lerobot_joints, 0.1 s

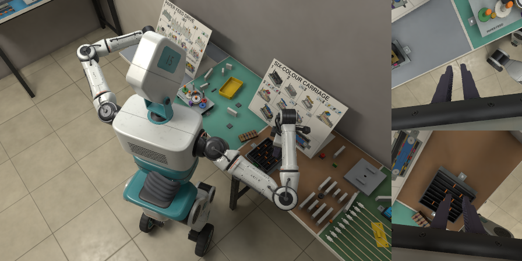R joints 121 111 -95 130 -82 115 110, 235 -457 923, 1 1 -100, -100 -2 -1, 27. L joints 116 49 -107 98 107 -90 2, 470 260 937, 0 0 -100, -69 -72 0, 19. Torso joints 273. Base. Camera -543 -473 2150, 50 27 -82, 40 -92 -6
{"right_j1.pos": 121.5, "right_j2.pos": 110.6, "right_j3.pos": -95.0, "right_j4.pos": 129.5, "right_j5.pos": -82.0, "right_j6.pos": 114.8, "right_j7.pos": 110.4, "right_grip.pos": 21, "left_j1.pos": 116.0, "left_j2.pos": 49.1, "left_j3.pos": -107.4, "left_j4.pos": 97.7, "left_j5.pos": 106.9, "left_j6.pos": -90.5, "left_j7.pos": 2.2, "left_grip.pos": 14, "t1.pos": 273.1, "forward.pos": 0.0, "left.pos": 0.0, "turn_left.pos": 0.0}

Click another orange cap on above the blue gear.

{"right_j1.pos": 111.5, "right_j2.pos": 117.3, "right_j3.pos": -85.3, "right_j4.pos": 125.1, "right_j5.pos": -84.2, "right_j6.pos": 114.7, "right_j7.pos": 102.3, "right_grip.pos": 21, "left_j1.pos": 116.1, "left_j2.pos": 49.1, "left_j3.pos": -107.4, "left_j4.pos": 97.7, "left_j5.pos": 107.0, "left_j6.pos": -90.6, "left_j7.pos": 2.2, "left_grip.pos": 14, "t1.pos": 272.1, "forward.pos": 0.0, "left.pos": 0.0, "turn_left.pos": 0.0}
